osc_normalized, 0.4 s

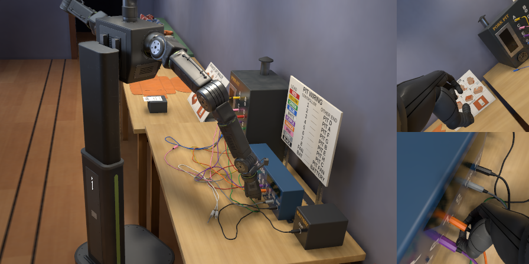R 249 -617 30, 67 36 -64, -32 -64 -70, 0, tips 14 34 88, 17 42 89, 5 38 51, -9 36 47, -18 35 42. L 399 297 354, 29 -17 -94, -81 47 -34, 13, tips 14 -22 90, 14 -58 92, 5 -37 62, -8 -34 55, -18 -33 50. Base. Camera -1007 -1517 994, 64 65 -42, 73 -68 5

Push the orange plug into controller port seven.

[-0.022, 0.022, 0.009, 0.244, -0.142, 0.024, 1.00, 0.000, 0.019, 0.000, -0.002, -0.016, 0.000, 0.000, 0.000, 0.000, 0.000, 0.000, 0.000, 0.000, 0.000, 0.000, 0.000, 0.007, -0.002, 0.000, 0.000, 0.000, 0.67, 0.000, 0.000, 0.000, 0.000, 0.000, 0.000, 0.000, 0.000, 0.000, 0.000, 0.000, 0.000, 0.000, 0.000, 0.000, 0.000, 0.000, 0.000]
